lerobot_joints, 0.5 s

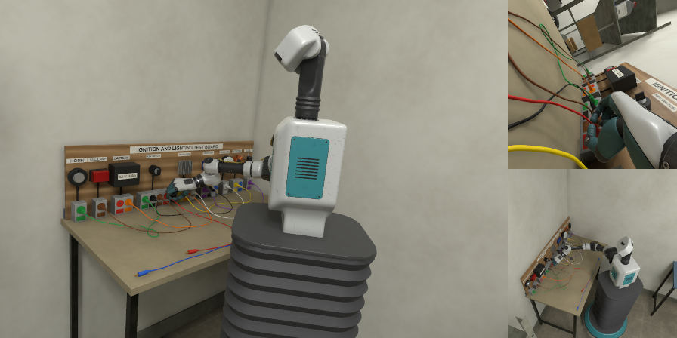R joints 4 59 75 123 -40 -102, 505 -511 43, 63 -3 -78, 57 70 43, 0, tips 18 36 105, 19 53 107, 6 43 72, -10 40 64, -21 39 57. Torso joints 339. Base. Camera 103 878 555, 3 -97 -22, -99 -5 12
{"j1.pos": 4.4, "j2.pos": 59.2, "j3.pos": 74.7, "j4.pos": 122.8, "j5.pos": -40.0, "j6.pos": -102.1, "grip.pos": 0, "thumb_x.pos": 18.4, "thumb_y.pos": 36.1, "thumb_z.pos": 105.3, "index_x.pos": 19.4, "index_y.pos": 53.0, "index_z.pos": 107.3, "middle_x.pos": 6.4, "middle_y.pos": 43.2, "middle_z.pos": 71.7, "ring_x.pos": -9.7, "ring_y.pos": 40.1, "ring_z.pos": 63.7, "little_x.pos": -21.3, "little_y.pos": 39.2, "little_z.pos": 57.0, "t1.pos": 339.1, "forward.pos": 0.0, "left.pos": 0.0, "turn_left.pos": 0.0}

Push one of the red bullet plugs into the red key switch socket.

{"j1.pos": 6.1, "j2.pos": 58.5, "j3.pos": 73.1, "j4.pos": 121.6, "j5.pos": -41.3, "j6.pos": -102.1, "grip.pos": 1, "thumb_x.pos": 20.1, "thumb_y.pos": 51.8, "thumb_z.pos": 97.4, "index_x.pos": 22.1, "index_y.pos": 39.1, "index_z.pos": 99.3, "middle_x.pos": 6.5, "middle_y.pos": 43.3, "middle_z.pos": 65.9, "ring_x.pos": -9.7, "ring_y.pos": 40.1, "ring_z.pos": 58.2, "little_x.pos": -20.8, "little_y.pos": 39.7, "little_z.pos": 53.1, "t1.pos": 339.2, "forward.pos": 0.1, "left.pos": 0.0, "turn_left.pos": 0.0}
